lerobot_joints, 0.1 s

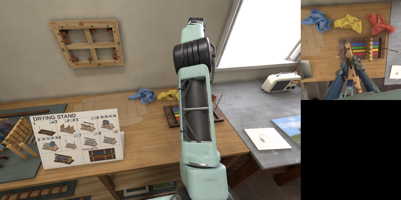R joints 5 48 -28 50 20 86 143, 636 -186 322, 0 -1 -100, 20 -98 1, 15. Torso joints 452. Base. Camera 3 122 745, 74 -11 -67, -15 -99 0
{"j1.pos": 4.6, "j2.pos": 47.9, "j3.pos": -28.1, "j4.pos": 50.1, "j5.pos": 19.8, "j6.pos": 85.6, "j7.pos": 142.8, "grip.pos": 11, "t1.pos": 452.0, "forward.pos": 0.0, "left.pos": 0.0, "turn_left.pos": 0.0}

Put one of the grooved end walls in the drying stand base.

{"j1.pos": 4.6, "j2.pos": 47.9, "j3.pos": -28.1, "j4.pos": 50.1, "j5.pos": 19.7, "j6.pos": 85.7, "j7.pos": 142.8, "grip.pos": 6, "t1.pos": 452.0, "forward.pos": 0.0, "left.pos": -33.4, "turn_left.pos": 0.0}
